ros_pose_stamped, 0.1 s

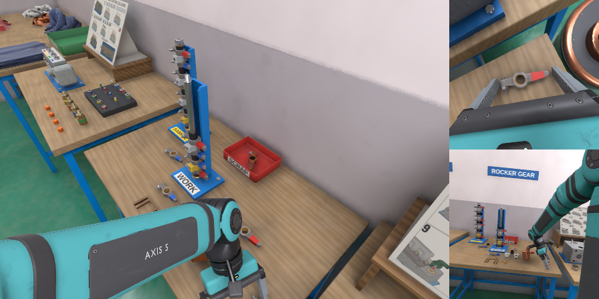R 535 45 18, -7 -50 -86, -99 13 0, 110. Base. Camera 406 -83 633, 43 63 -65, 82 -57 0
pose: {position: {x: 0.5352, y: 0.0451, z: 0.0178}, orientation: {x: 0.635, y: -0.726, z: 0.173, w: 0.199}}
gripper: {position: 0.1098}
base: {forward: 0.0000, left: 0.0000, turn_left: 0.000}

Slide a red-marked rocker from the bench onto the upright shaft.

pose: {position: {x: 0.5346, y: 0.0451, z: 0.0177}, orientation: {x: 0.635, y: -0.727, z: 0.171, w: 0.196}}
gripper: {position: 0.0698}
